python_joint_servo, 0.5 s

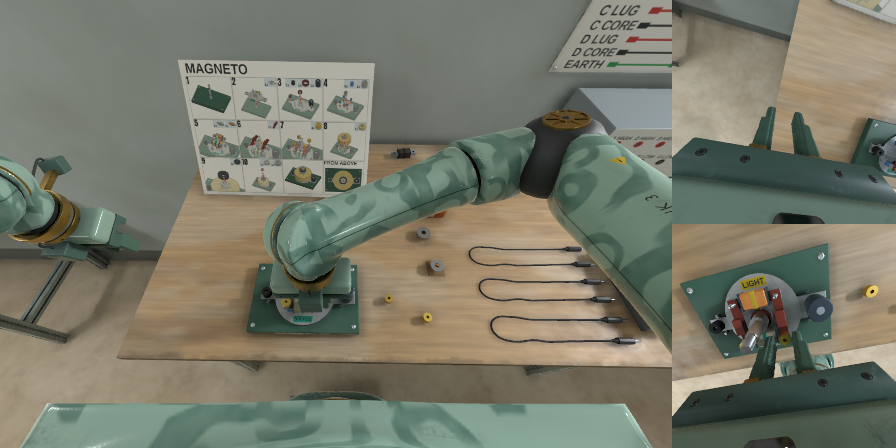R joints 88 5 -104 113 105 -96 -41, 301 35 70, -1 0 -100, -1 -100 0, 23. L joints 39 87 -46 130 92 -83 -110, 384 382 121, 27 1 -96, 1 -100 0, 24. Torso joints 333. Base. Head 0 55. Camera 140 0 538, 57 0 -82, 0 -100 0
right.servo_j([1.532, 0.086, -1.814, 1.965, 1.831, -1.673, -0.711])
right.gripper.move(0.023)
left.servo_j([0.683, 1.519, -0.802, 2.272, 1.600, -1.454, -1.920])
left.gripper.move(0.024)
torso.move(0.333)
base.move(0.000, 0.000, 0.000)
head.move(0.000, 0.962)

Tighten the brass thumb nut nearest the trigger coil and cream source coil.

right.servo_j([1.438, 0.104, -1.733, 1.965, 1.835, -1.811, -1.782])
left.servo_j([0.683, 1.520, -0.801, 2.272, 1.600, -1.453, -1.921])
